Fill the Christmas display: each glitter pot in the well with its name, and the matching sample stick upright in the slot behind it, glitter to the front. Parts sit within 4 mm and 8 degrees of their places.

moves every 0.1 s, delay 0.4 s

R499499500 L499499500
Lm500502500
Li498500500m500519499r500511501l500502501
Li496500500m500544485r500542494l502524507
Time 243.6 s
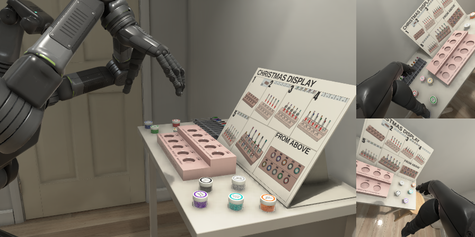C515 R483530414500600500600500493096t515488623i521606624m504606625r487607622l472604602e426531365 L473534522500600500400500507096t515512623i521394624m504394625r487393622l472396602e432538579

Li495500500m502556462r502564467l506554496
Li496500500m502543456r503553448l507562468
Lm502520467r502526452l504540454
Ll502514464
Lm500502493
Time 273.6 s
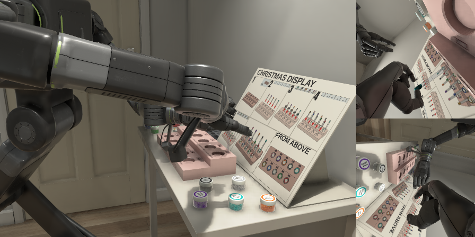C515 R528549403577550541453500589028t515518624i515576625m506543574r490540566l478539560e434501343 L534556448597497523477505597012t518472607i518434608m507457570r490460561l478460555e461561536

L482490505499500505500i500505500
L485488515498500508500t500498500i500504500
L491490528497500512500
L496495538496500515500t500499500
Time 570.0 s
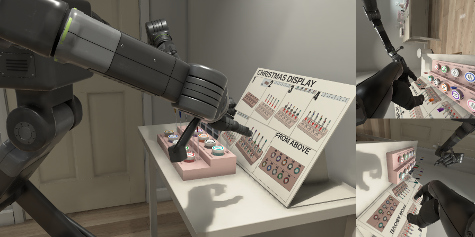C515 R529549403577550540454499589025t515519625i515574626m506544574r490541566l479539560e438490345 L498536481561577480531500595025t515481624i515425625m507456574r490460566l478461560e467526584

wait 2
L499498504500497501500t500499500i500501500
L498498507500494503500t500495500i500504500
L498502512500491506500
L498508517500487509500i500504500
L499514522500484511500t500499500
L498516523500484511500t500495499i500506499m500500498r500499498l500500499
L497518524500484511500t500501500i500501500m499500500r500499500l501500500
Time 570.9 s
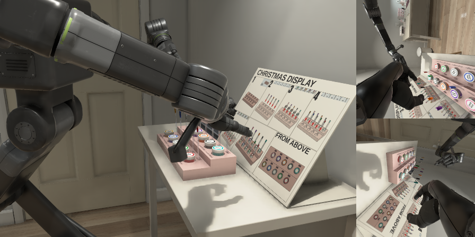C515 R529549403577550540454499589025t515519625i515574626m506544574r490541566l479539560e438490345 L498536482561578483527500596023t515480624i515426625m507456574r490460566l478461560e467525584

L497518524500483511500t500495499i500505499m500500499r500500499l500500499
L496518523500483512500t500501501i500499501m500500501r500500501l500500501
L495519522501484512500t500497500i500503500l500501500
L495520517501486510500t500502501i500498501l500500501e485507505
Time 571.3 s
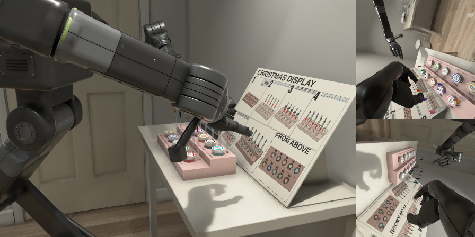C515 R529549403577550540454499589025t515519625i515574626m506544574r490541566l479539560e438490345 L497541491551586494507503600017t515475624i515431625m507456574r490460566l478461559e461525589

L496521512501489507500e484522497
L497521506500493504500e484528493
L498519503e485525493
L499514501e489518494
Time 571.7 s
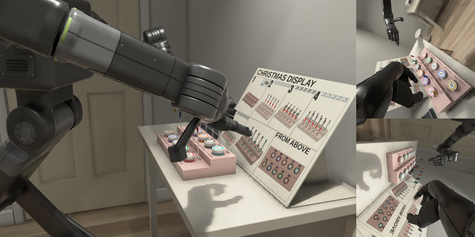C515 R529549403577550540454499589025t515519625i515574626m506544574r490541566l479539560e438490345 L495551502534594506480501598013t515473624i515433625m506456574r490460566l478461560e452525594

L499510500e493512495
L500505500e497506497
hold
hold
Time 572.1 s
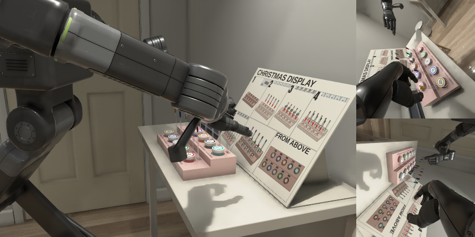C515 R529549403577550540454499589025t515519625i515574626m506544574r490541566l479539560e438490345 L494558504529595508472500596016t515475625i516432626m506456574r490460566l478461560e447533593

hold
Lt500496499i500504499l501500499e499503498
L500499501500500501500m500500498r500500498l501500498
Lt500495500i500505500m499500500r500501500l501500500e497507496
